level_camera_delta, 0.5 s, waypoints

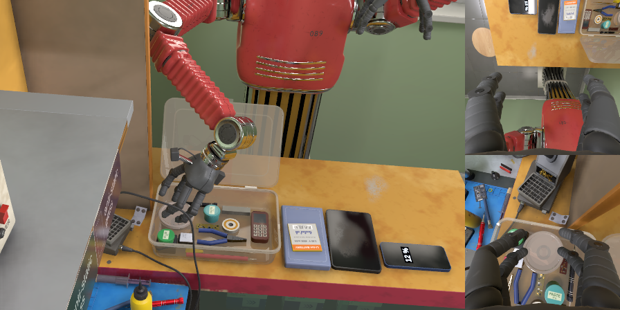R -76 852 885, -56 82 -11, -19 0 98, 53, tips 18 -35 147, 18 34 147, -18 34 147, -18 -34 147. L 392 479 1097, 0 100 0, -100 0 3, 126, tips 18 74 147, 18 -74 147, -18 -74 147, -18 74 147. Camera 933, 5 62 78, 100 -8 0

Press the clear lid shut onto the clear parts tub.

R500510501500500500501t500500500i500501500m500501500r500499500 L500500500
